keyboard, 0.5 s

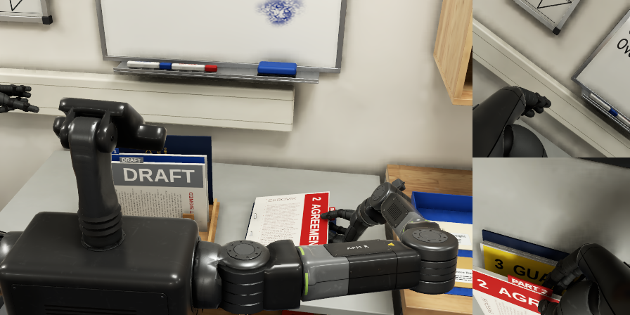R 228 878 1179, -77 22 61, 21 97 -8, 8, tips 15 35 124, 21 57 125, 4 57 125, -13 56 122, -28 54 109. L -507 571 1264, 85 30 43, 44 1 -90, 96, tips 15 12 123, 21 -106 124, 4 -106 125, -13 -107 122, -28 -104 102. Base. Camera 1823, 0 50 86, 100 1 0

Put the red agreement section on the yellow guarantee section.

R> d8 f9 k12 e2 l11 z7 index 0 2 0 middle 0 2 0 ring 1 2 0 little 2 9 -1
